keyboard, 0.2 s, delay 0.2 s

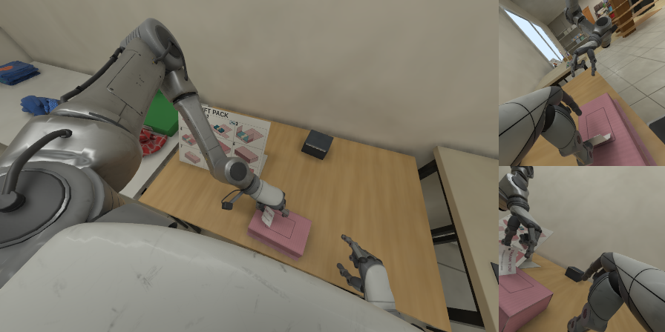R 285 574 61, -14 77 62, 17 -60 78, 52, tips 11 4 134, 16 97 136, 7 47 80, -11 44 72. L 78 575 189, 13 99 -5, -95 14 26, 35, tips 14 -19 132, 16 -93 134, 7 -47 80, -11 -43 71. Base. Head 21 56. Camera 706, 0 83 55, 100 0 0

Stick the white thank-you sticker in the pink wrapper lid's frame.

R> a1 x1 L> a17 r13 w8 k2 l4 z20 thumb 0 4 -1
